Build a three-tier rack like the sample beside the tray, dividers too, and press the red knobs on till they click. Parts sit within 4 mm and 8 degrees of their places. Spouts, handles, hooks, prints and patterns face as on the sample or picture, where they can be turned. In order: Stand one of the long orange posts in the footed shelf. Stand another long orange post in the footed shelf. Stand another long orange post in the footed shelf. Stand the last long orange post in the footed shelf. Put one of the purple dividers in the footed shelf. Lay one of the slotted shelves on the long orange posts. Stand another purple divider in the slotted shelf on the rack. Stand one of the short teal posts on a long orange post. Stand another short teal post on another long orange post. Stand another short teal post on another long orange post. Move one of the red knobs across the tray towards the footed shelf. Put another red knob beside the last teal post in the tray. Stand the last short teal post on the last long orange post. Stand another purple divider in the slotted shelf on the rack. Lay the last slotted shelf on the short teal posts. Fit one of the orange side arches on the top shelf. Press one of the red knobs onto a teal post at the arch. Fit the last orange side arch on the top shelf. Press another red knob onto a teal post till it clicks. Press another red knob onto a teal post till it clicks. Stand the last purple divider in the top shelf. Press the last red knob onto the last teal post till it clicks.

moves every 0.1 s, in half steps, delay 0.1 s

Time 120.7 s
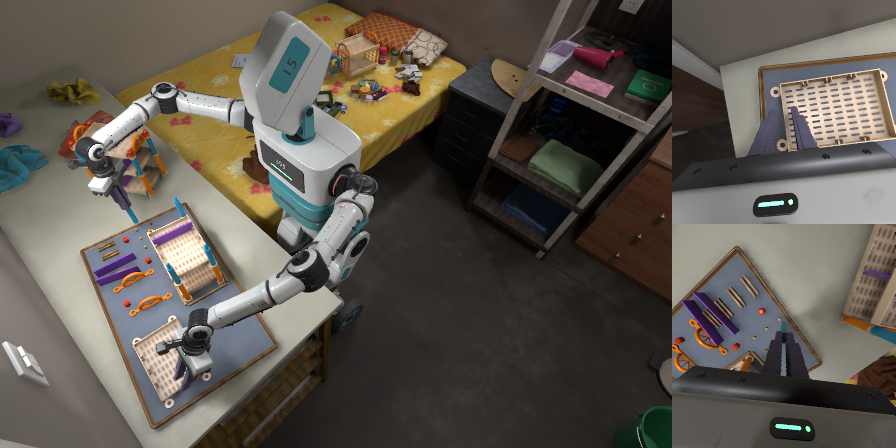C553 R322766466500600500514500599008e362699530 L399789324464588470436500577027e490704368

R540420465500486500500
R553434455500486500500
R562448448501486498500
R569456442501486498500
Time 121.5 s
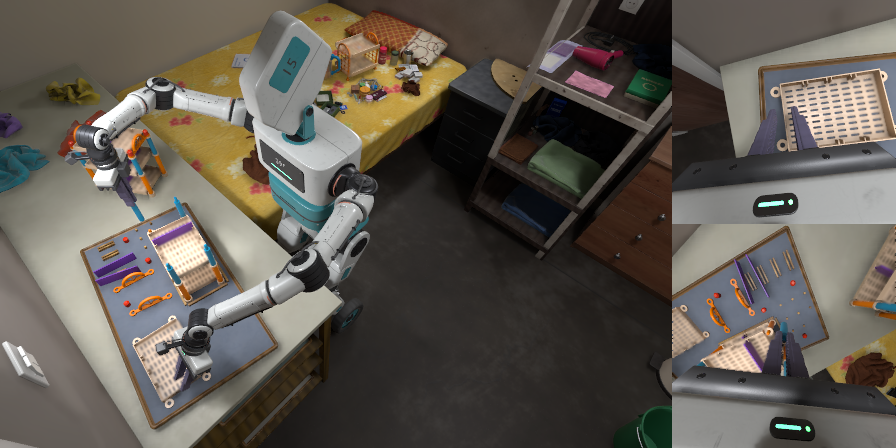C553 R345740447499600501495499600008e364687518 L399789324464588470436500577027e490704368

R537502470500494500500
R524510483498496501500
R510510491
R501504498499498498500
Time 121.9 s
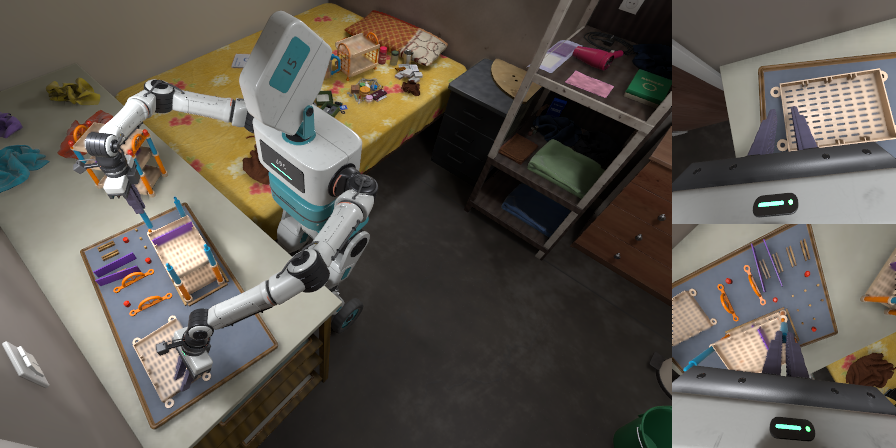C553 R354739440499600500489500599008e365686513 L399789324464588470436500577027e490704368

hold
hold
hold
R489506499
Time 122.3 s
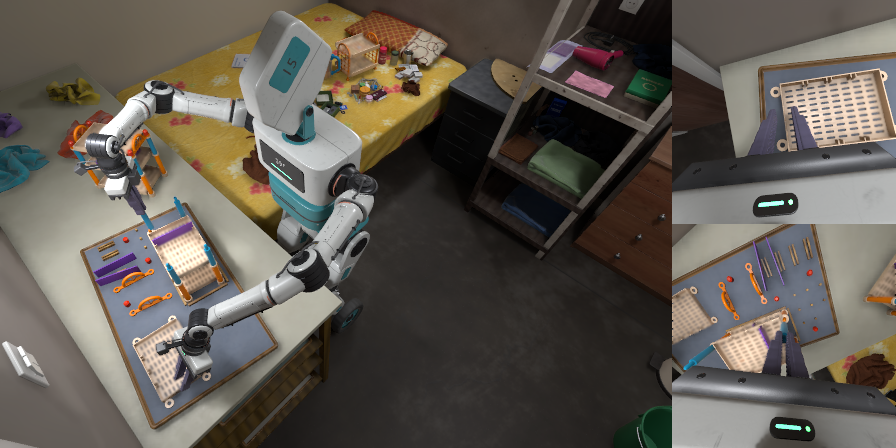C553 R354740439500600500488500599008e365686512 L399789324464588470436500577027e490704368

R483514499
R487518500
R496516499
R500518500
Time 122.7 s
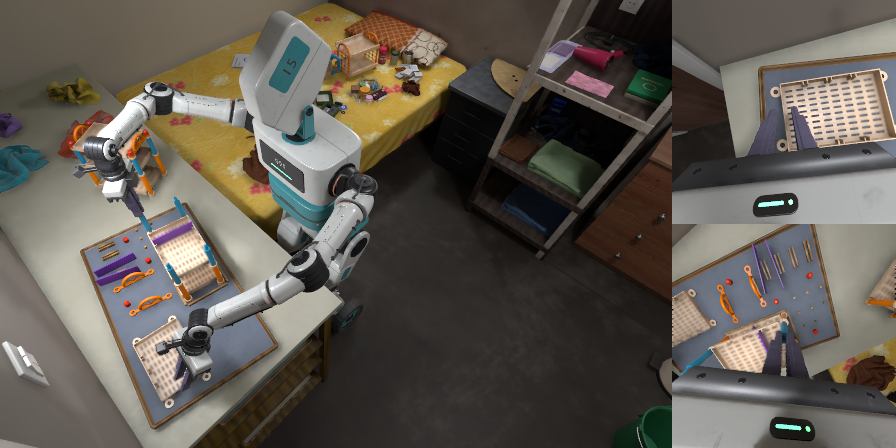C553 R352743439500600500488500599008e364687512 L399789324464588470436500577027e490704368

R500522500
R498528501
R498534501
R499538502
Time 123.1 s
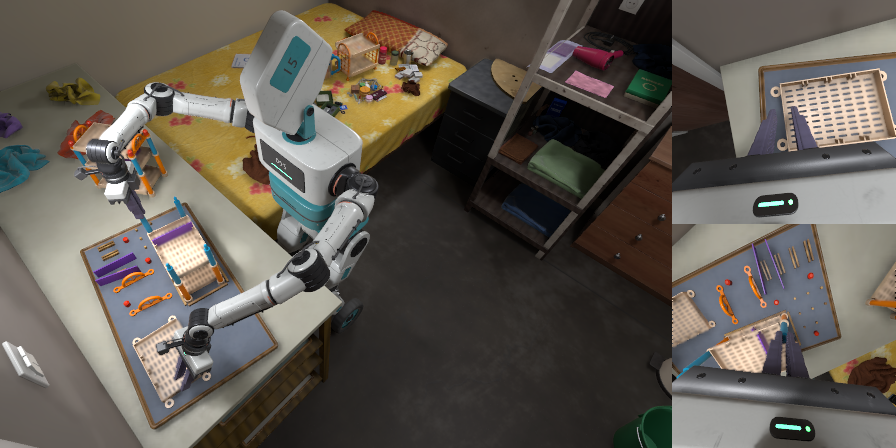C553 R352745439499600500488500599008e364688512 L400789324464588470436500577027e490704368

R499538502
R501532502
R499530502
R499518502
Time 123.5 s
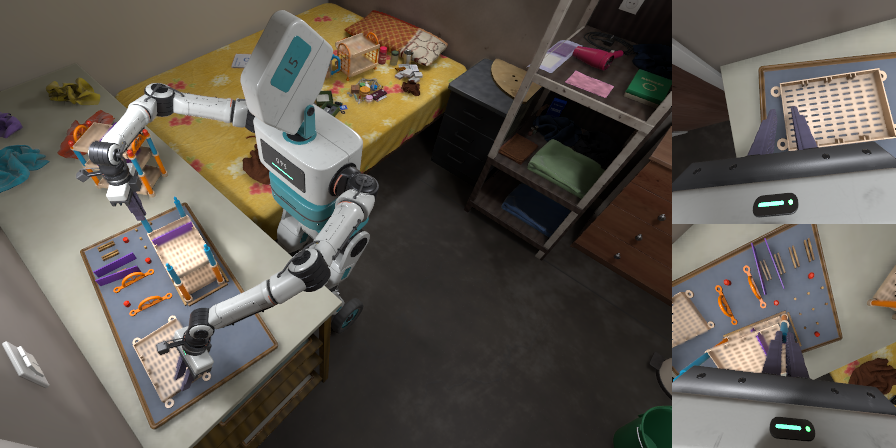C553 R352747439499600499488500599008e364689513 L400789324464588470436500577027e490704368

R499506502
R499502502
hold
hold
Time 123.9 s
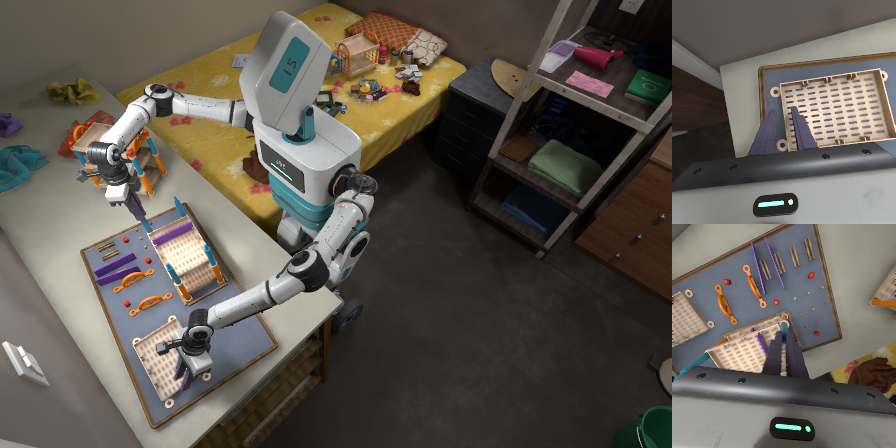C553 R352746439500600500488500599008e364689513 L399789324464588470436500577027e490704368

hold
R500502500500500500510
R500502500500500500509
hold
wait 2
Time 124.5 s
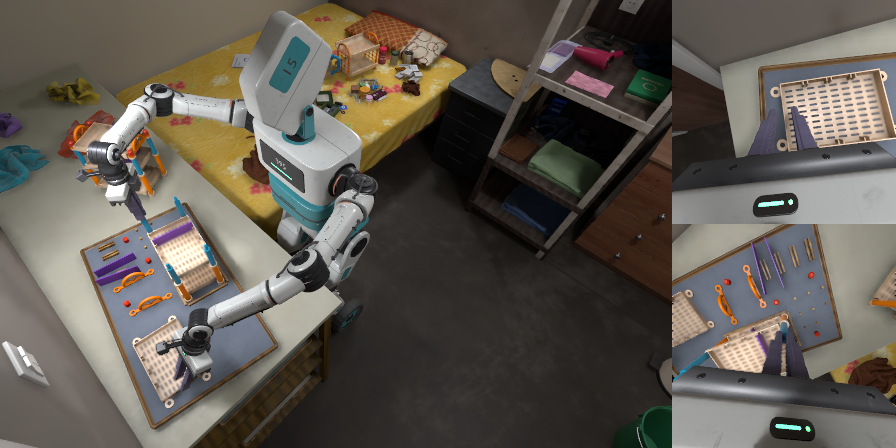C553 R352747439500600500488500599016e364689513 L399789324464588470436500577027e490704368

hold
R500496500
R500480500
R498462501
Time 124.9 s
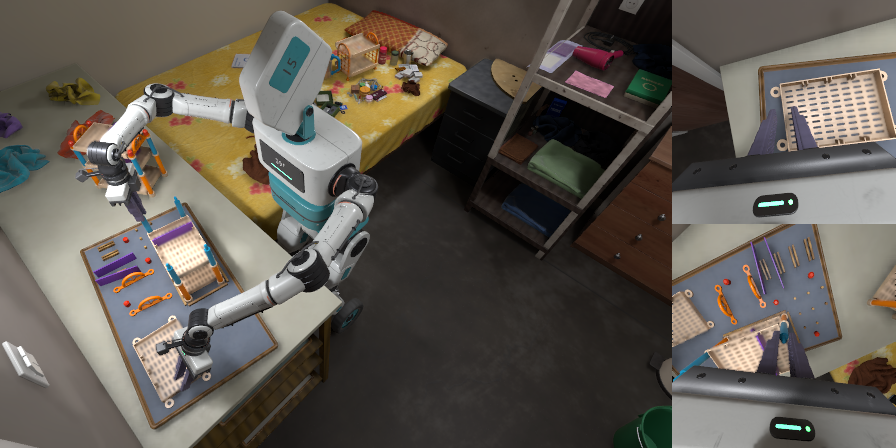C553 R352746439500600500488500599017e364689513 L399789324464588470436500577027e490704368

R483452499501496504500
R463456496500492506500
R446498493498488507500
R433544493498486507500
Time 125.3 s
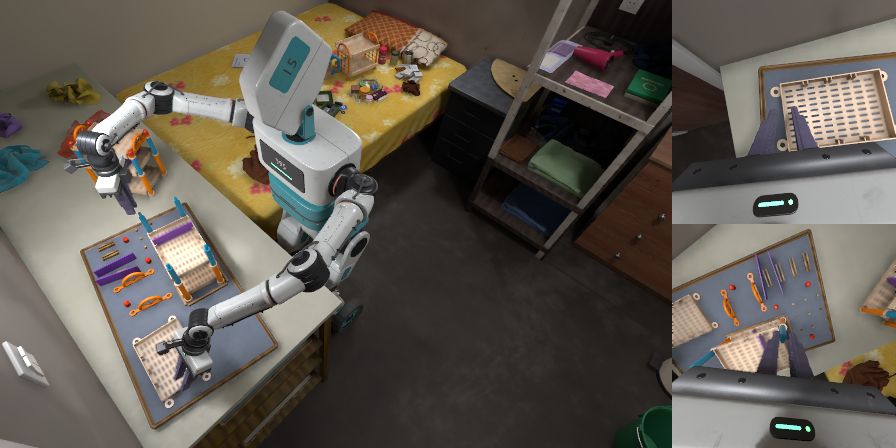C553 R346737438497600499484500599017e365686511 L399789324464588470436500577027e490704368

R430574489498486509500
R437580483498486509500
R446582474498486509500
R454582464497486509500
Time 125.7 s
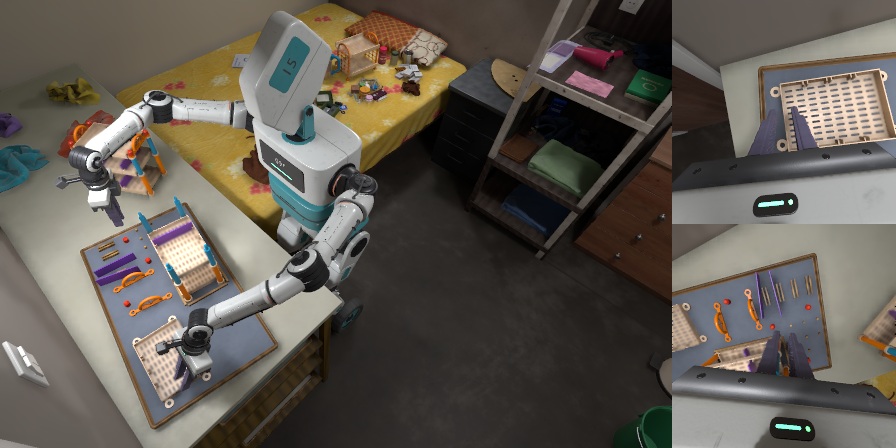C553 R332753436492600498474500596017e364692508 L399789324464588470436500577027e490704368

R462582455497486509500
R472580446497486509500
R480580439497486509500
R485576436497486509500
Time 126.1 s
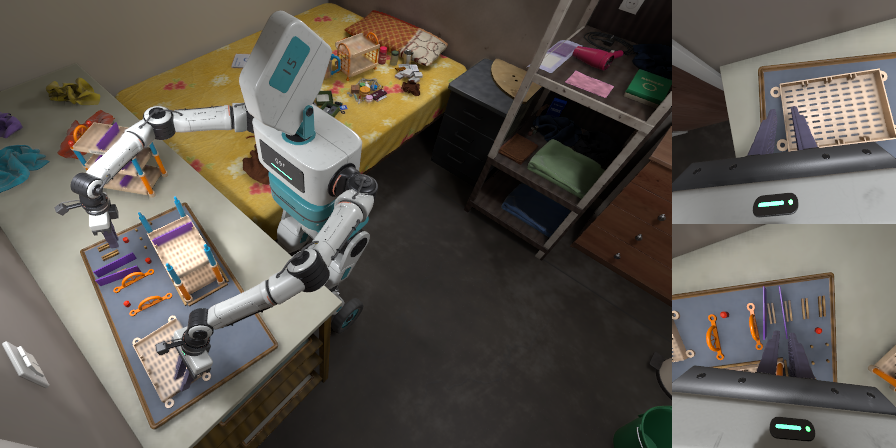C553 R325770426487599495464500593017e364701499 L399789324464588470436500577027e490704368

R491566442497488509500
R494554450496490507500
R496540464495494506500
R496528474497496503500
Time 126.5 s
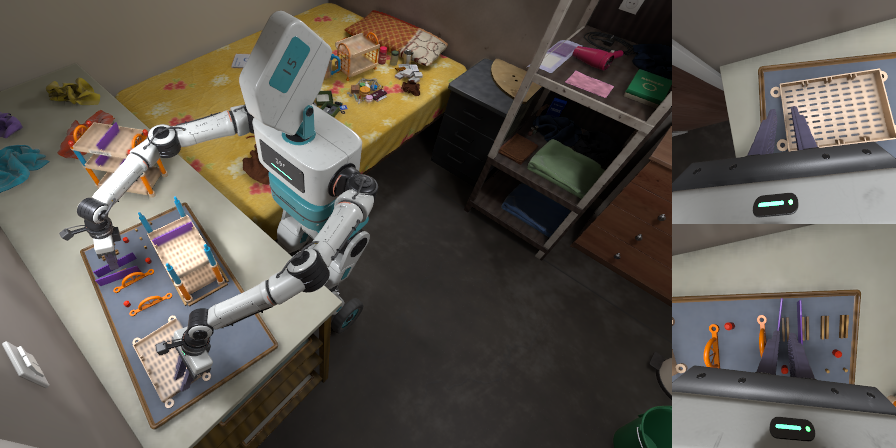C553 R323784414482598492456500590017e369709487 L399789324464588470436500577027e490704368

R496514487
hold
hold
hold
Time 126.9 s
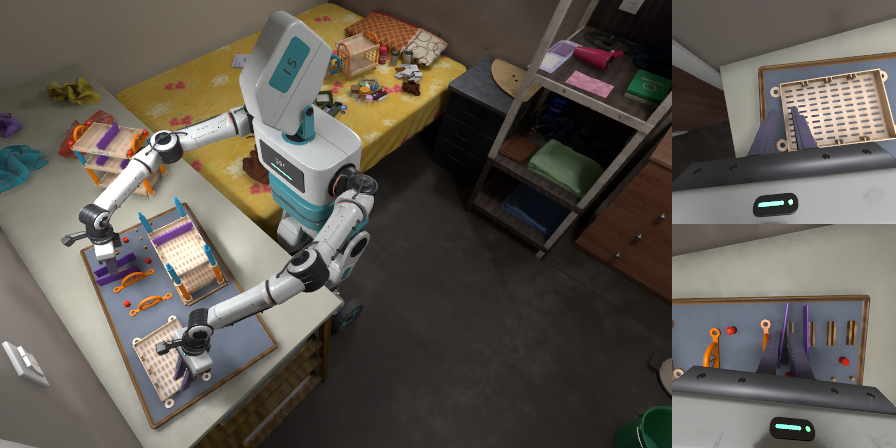C553 R322787412482598491455500589017e371712483 L399789324464588470436500577027e490704368

hold
R500518500
R501536498500498500500
R501538498
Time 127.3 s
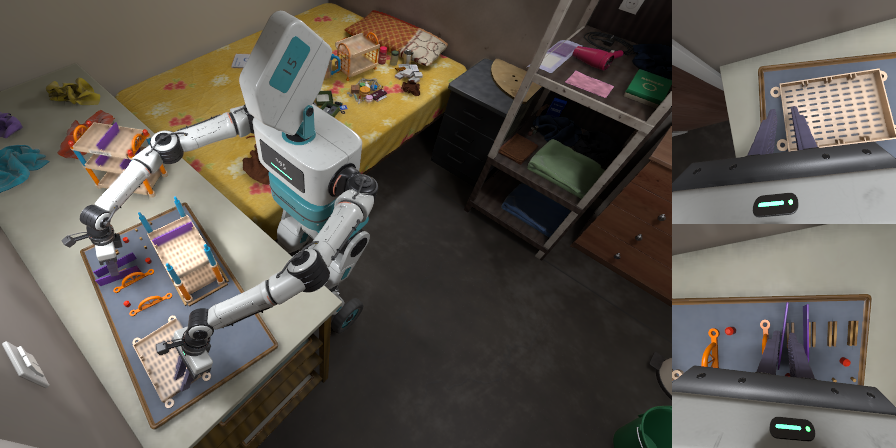C553 R322789412482598491455500589017e371712483 L399789324464588470436500577027e490704368

R500528500
R500514500
R500506500
hold
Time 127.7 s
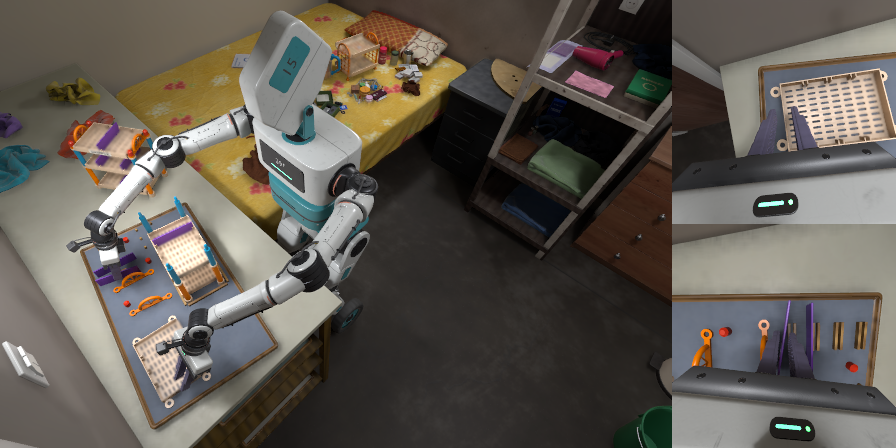C553 R322794411482598490454500589017e371716482 L399789324464588470436500577027e490704368

hold
R500500500500500500483
hold
hold
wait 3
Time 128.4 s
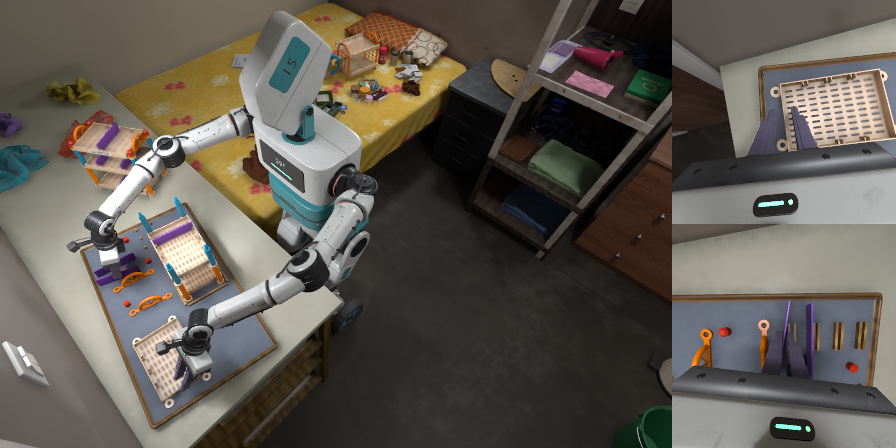C553 R322794411482598490454500589003e371716482 L399789324464588470436500577027e490704368

R500496500
R500480500
R500460500
R498436501
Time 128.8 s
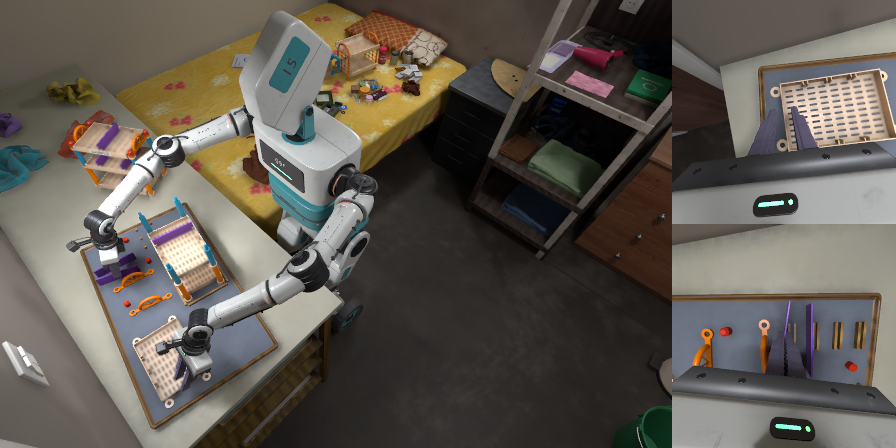C553 R322793411482598491454500589003e371715483 L399789324464588470436500577027e490704368

R498418499
R496408495
R499404490
R518408484502496499500
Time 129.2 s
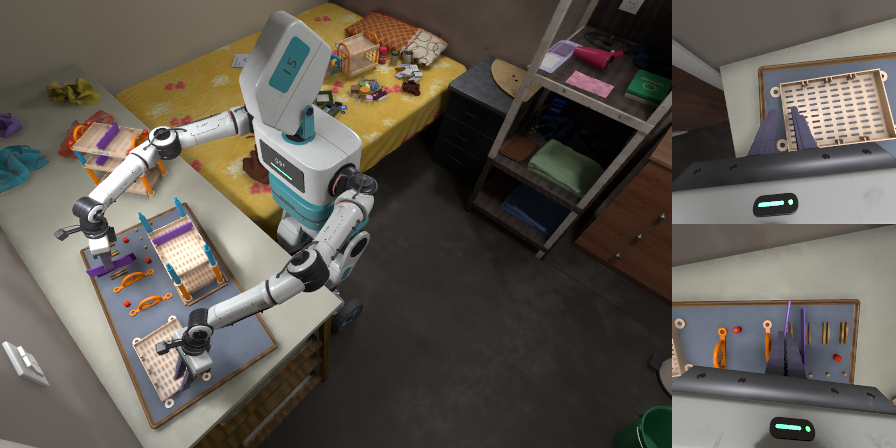C553 R322776411481598490454500589003e371707483 L399789324464588470436500577027e490704368

R544420479501494498500
R571444473501494498500e507460502
R585464471501494498500e506464498
R594480472501494498500e504476499
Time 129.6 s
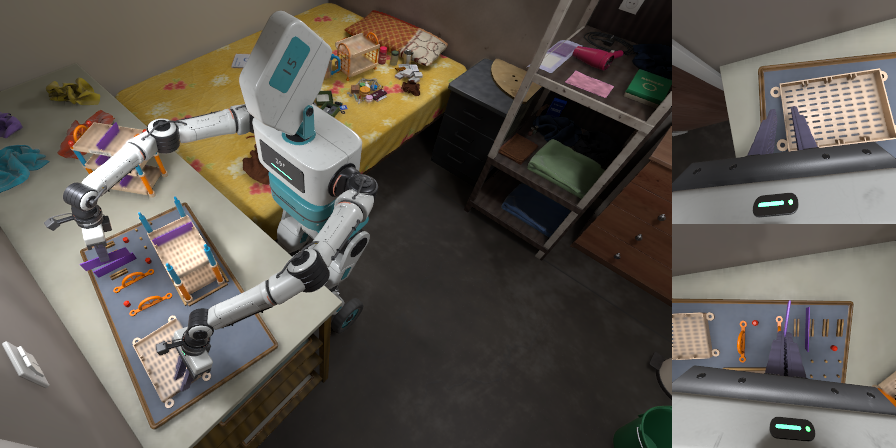C553 R330759406483598490451500587003e373698481 L399789324464588470436500577027e490704368

R599486475501494496500
R600488487501494496500
R600488500501494498500
R598488515501494498500
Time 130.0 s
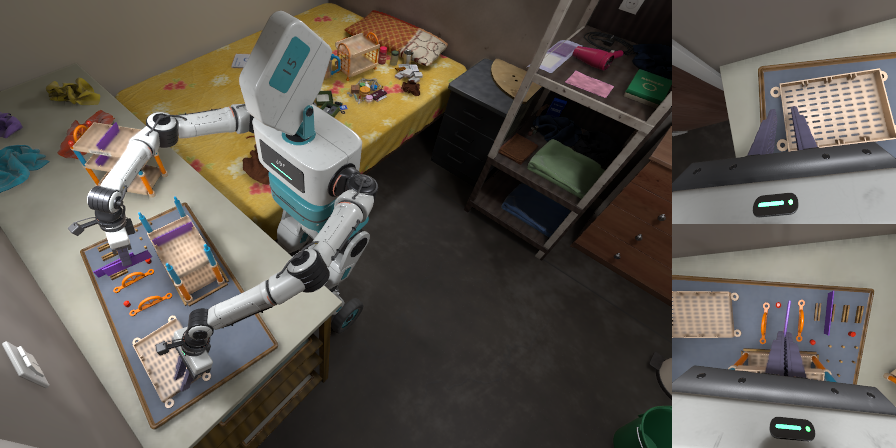C553 R352755401485598490447500585003e374693482 L399789324464588470436500577027e490704368

R598490528503494495500
R595490539503494495500
R590494544503494495500
R577500542503494497500
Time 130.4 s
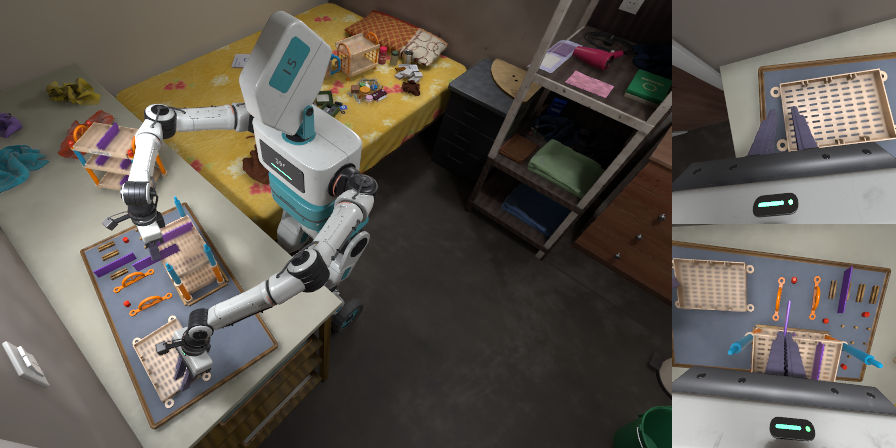C553 R373753407486599491443500582003e372689488 L399789324464588470436500577027e490704368

R562508534503496497500
R542516523501496498500
R525520514
R510514505
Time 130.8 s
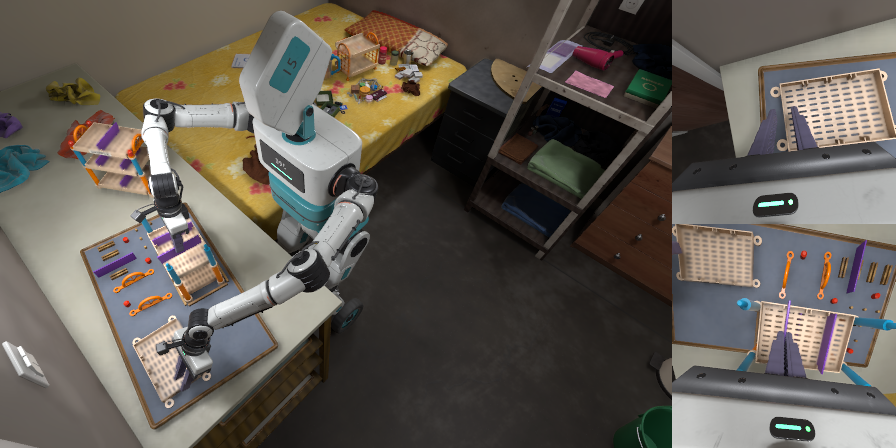C553 R387754414488599491440500580003e370688491 L399789324464588470436500577027e490704368

hold
hold
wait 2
R500502500 L500502500
R499506498 L500506500
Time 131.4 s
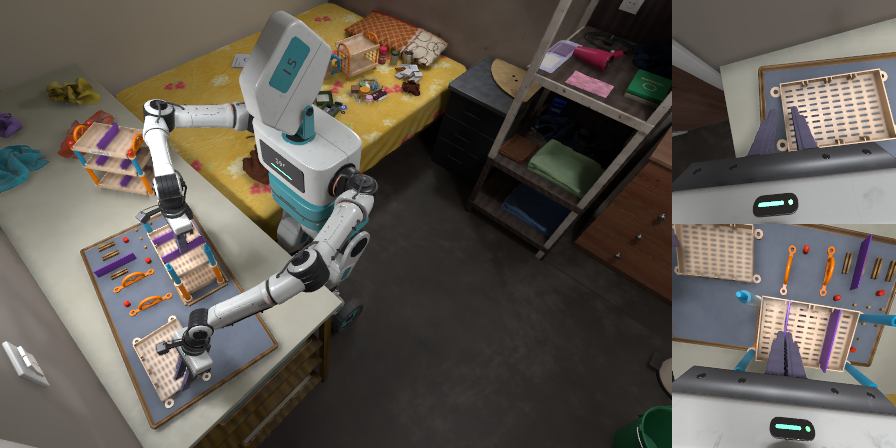C553 R388756415488599491440500580003e370689491 L399789324464588470436500577027e490704368

R498510499 L499510498
R498512499500502500500 L499510498
R498510499 L500508500
R495506497 L500508500
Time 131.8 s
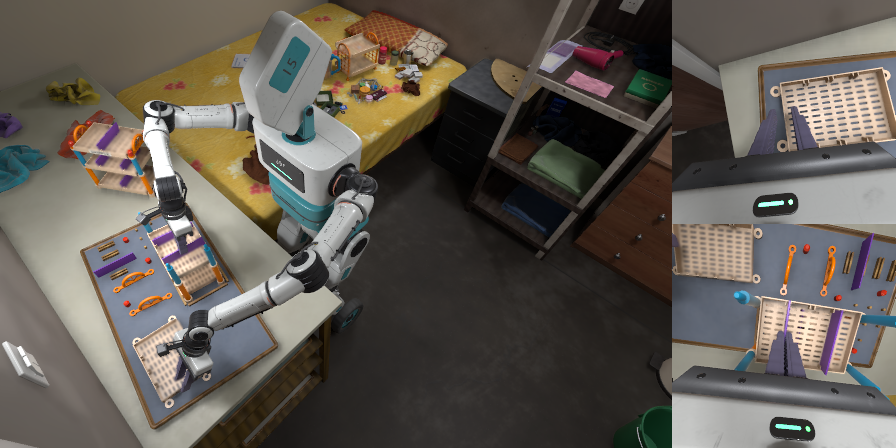C553 R387758415488599491440500580003e370690491 L399791323464588470436500577027e489705368

R494504495 L500510500
R497506497498500501500 L500510500
R500508500497500505500 L499508498
R502510501496500507500 L499508498
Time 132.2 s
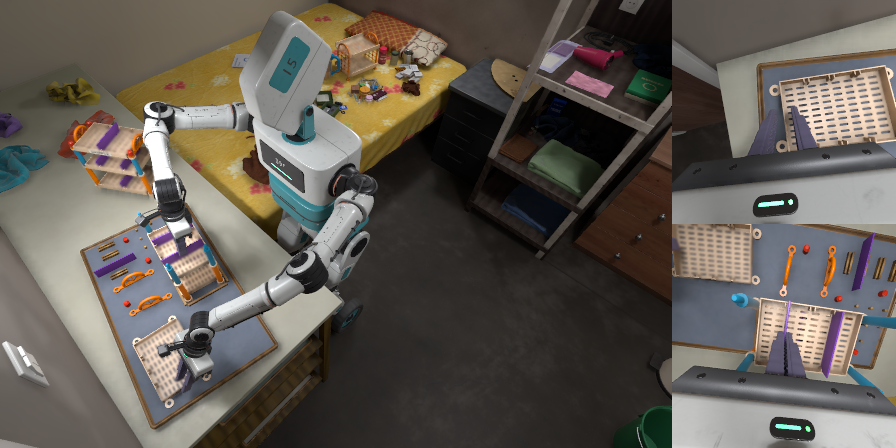C553 R387759414488599491441500580003e370690491 L399793323464588470436500577027e489706368

R502510501493500506500 L500508500
R501510504495500504500 L500508500
R501510504499500502500 L501508502
R502510501 L500510500
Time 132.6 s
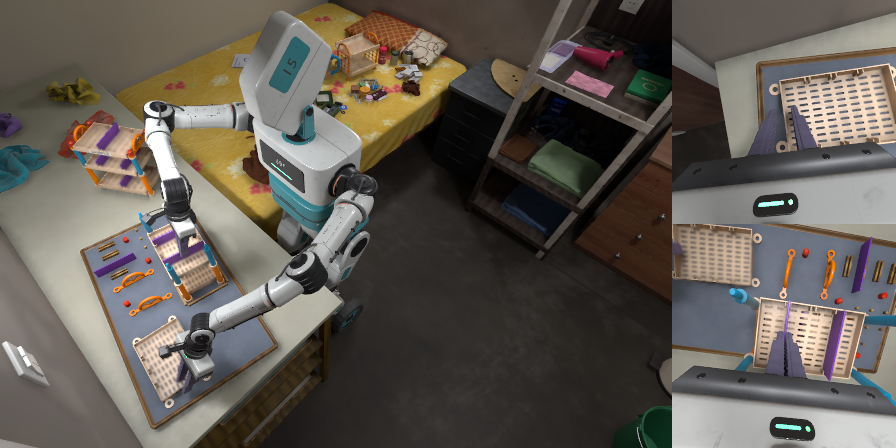C553 R387761414484598487441501580003e369690492 L399795323464588470436500577027e489707369

R502510499 L500510500
R500508500 L500506500
hold
hold
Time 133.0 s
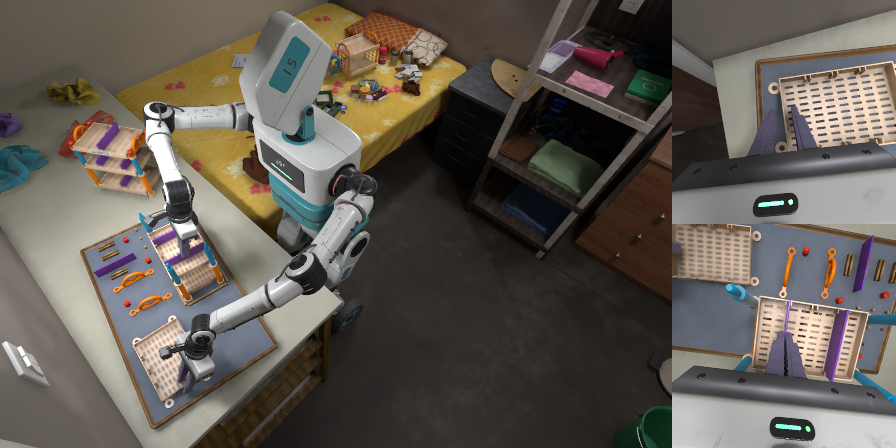C553 R387763414483598488441500580003e369691492 L399796323464588470436500577027e488708369

R500502500500500500525 L500500500500500500473
hold
hold
hold
hold
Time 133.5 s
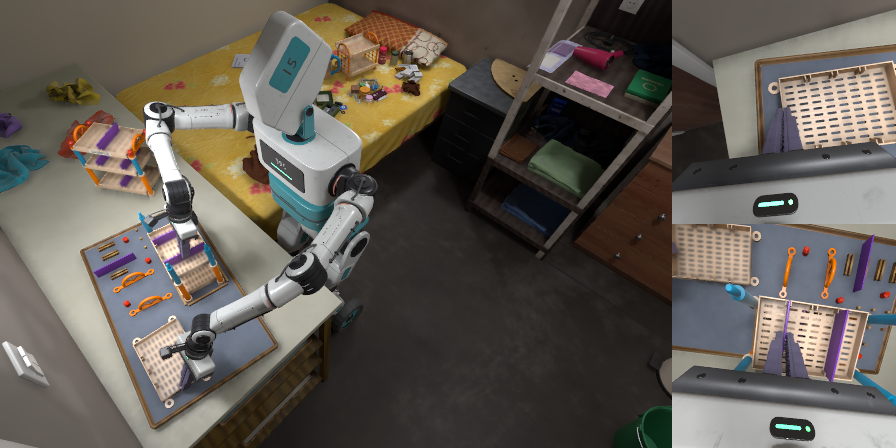C553 R387763415483598488441500580017e369691492 L399796323464588470436500577002e488708369

hold
R500490500 L500490500
R500470500e505480503 L500472500
R500446500e507468504 L500448500
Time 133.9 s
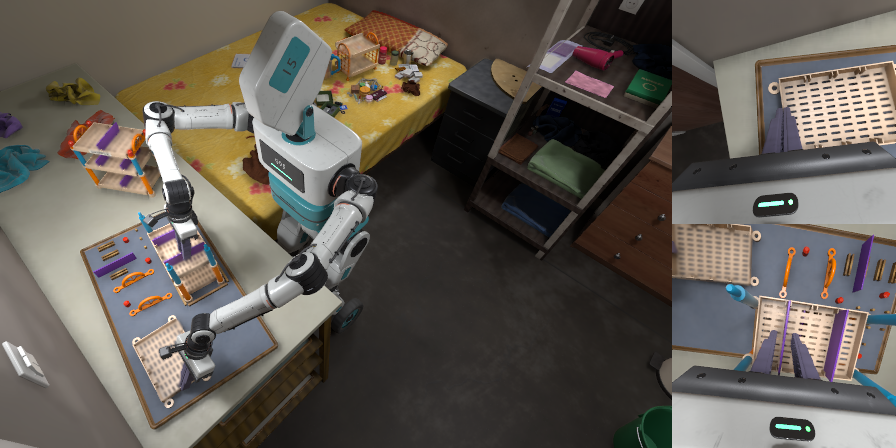C553 R387762415483598488441500580028e369691492 L399795323464588470436500577001e489708369

R500426500 L500424500
R489418512501500498500 L500408500
R469422530505502494500 L500398500
R450436548507504494500 L499394502
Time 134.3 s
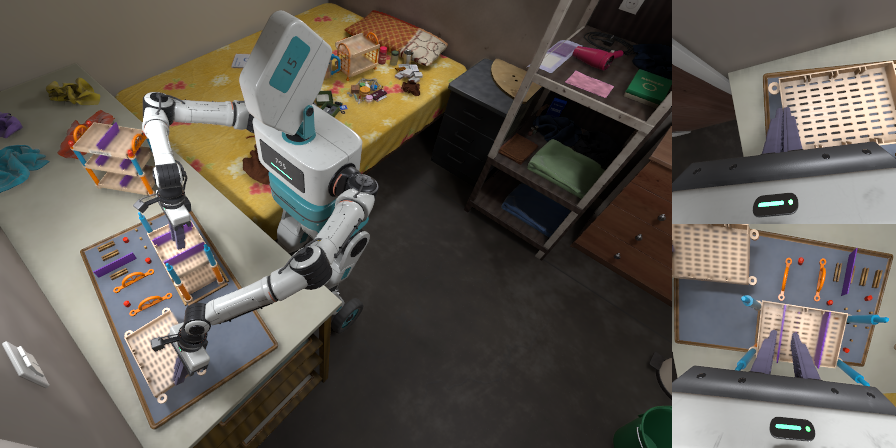C553 R386746416484598488441500580028e370684494 L399778323464588470436500577001e491699368

R435456563506504492500 L500392500
R427474571506504492500 L500394500
R423486573507504494500 L500394500
R423492573505502494500 L499394504
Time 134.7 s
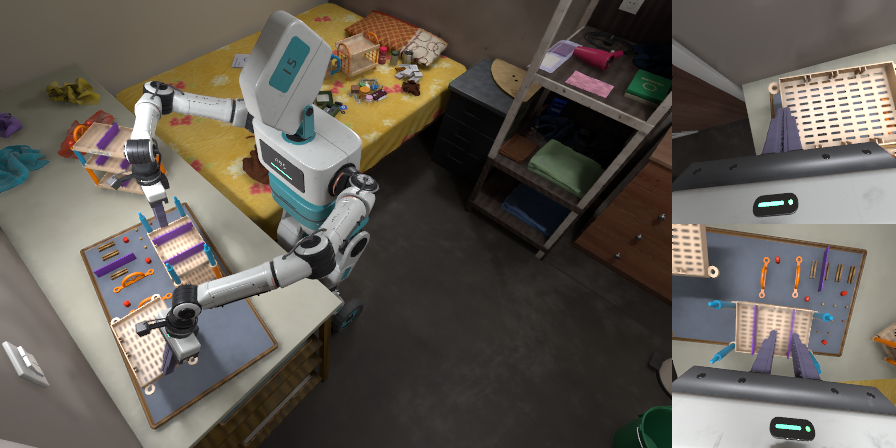C553 R371737430490599493443500582028e367683506 L399754323464588470436500577001e494689369

R423496573504502493500 L498394509
R424500574506504492500 L498406530
R424502574507504494500e496510549 L495430562e508450521
R429506569507504494500e498508544 L494456587500502500500
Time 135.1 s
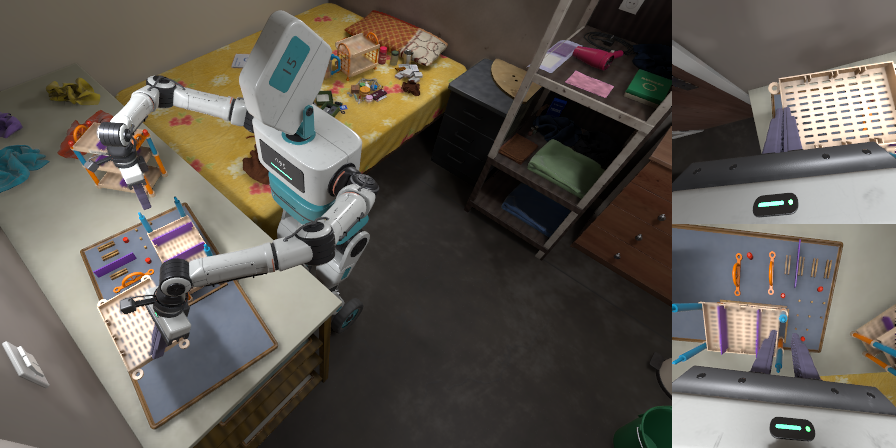C553 R355737446496600496445501583028e364687520 L399733328464588470436500577001e494680372

R440508559505502494500 L494476600
R454514543503502497500 L493490604500502500500
R471520527504502499500 L494500606
R484518515 L494502608502502499500
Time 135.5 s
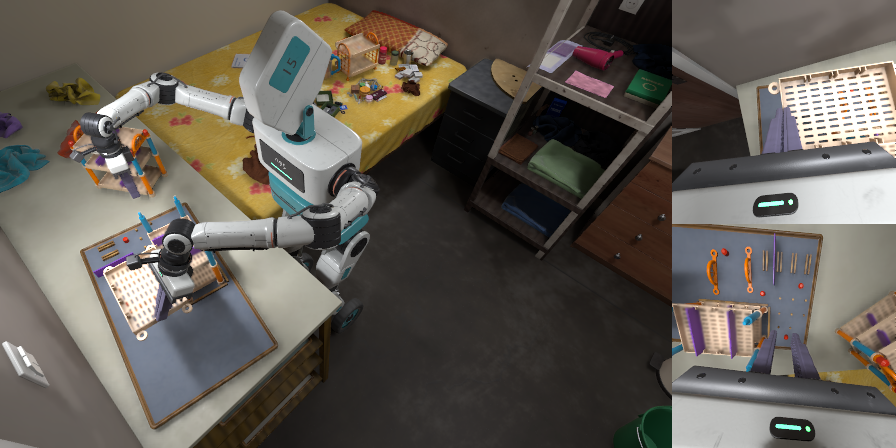C553 R343739458500600499446501584028e363689528 L398728350463588470437500578001e497671376

L494504608502502499500
L494504608502502499500
L494504608502504499500
R500500500 L494506608e479474535
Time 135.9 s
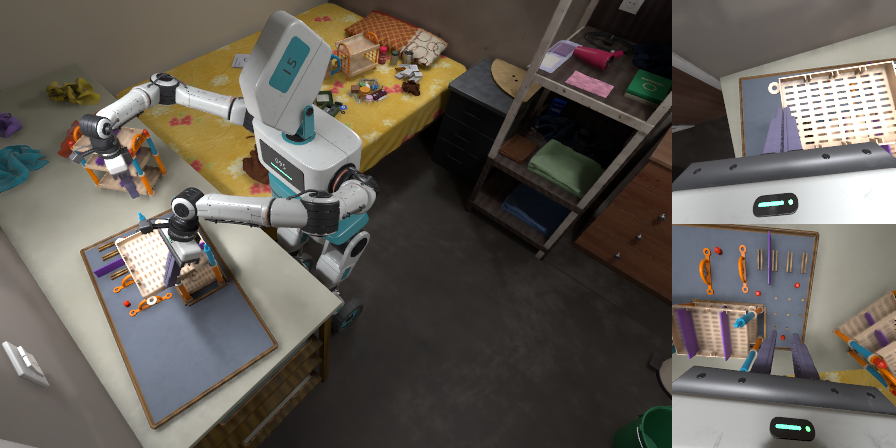C553 R342741459500600500447500585028e363690529 L397729374463588471438500579001e496665381

L494508606
L493512598500502500500
L494516585
L496518564
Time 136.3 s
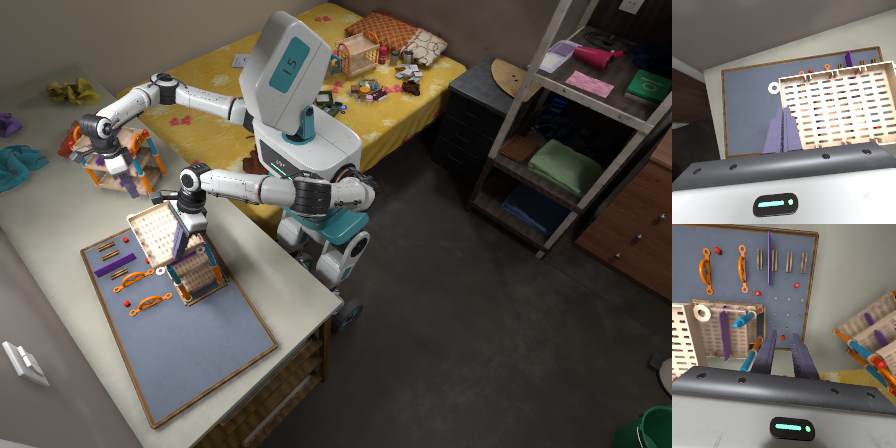C553 R342741459500600500447500585028e363690529 L395731396463588471439501580001e491659389

L497520540502502499500
L498518521
hold
hold
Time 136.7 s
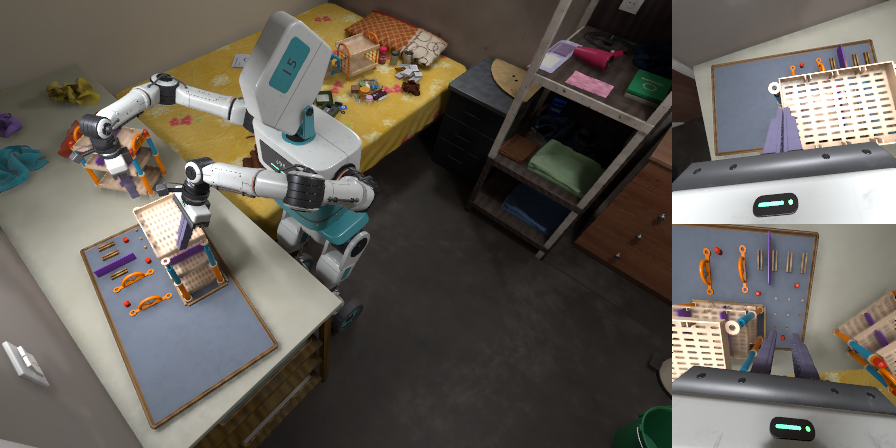C553 R342741459499600500447500585028e363690529 L395735404463588472440500580001e487659393

hold
L500500500
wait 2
L500502500
L500506500
L500510500
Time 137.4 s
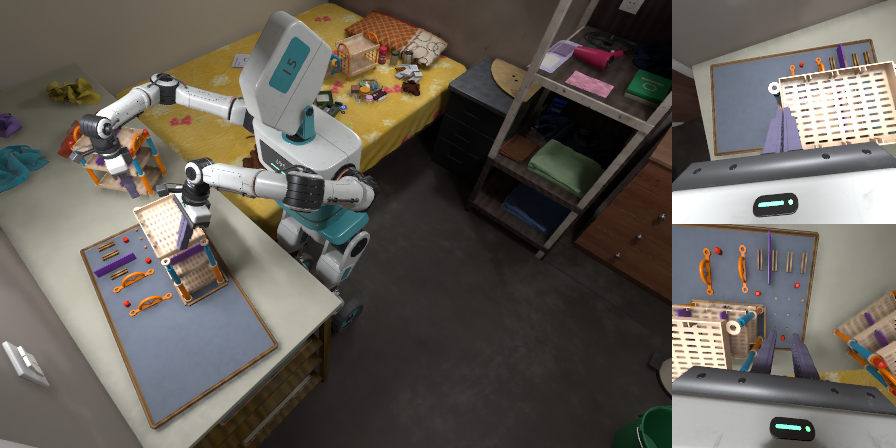C553 R342741459499600500447500585028e363690529 L395736404463588472440500580001e487659393

L500512500
L500512500
L502510499
L502510499
